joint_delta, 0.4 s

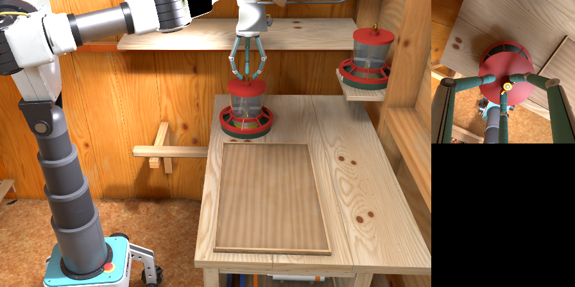R joints 97 -10 -100 57 102 -84 163, 633 178 195, 0 0 -100, -12 -99 0, 33, tips 0 -24 200, 19 10 199, -20 12 200. Torso joints 452. Base. Camera 449 -1154 840, 4 82 -57, 100 -7 -2

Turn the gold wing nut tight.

R498505518509489487356561t500473500i531533498m473508499 B500500500
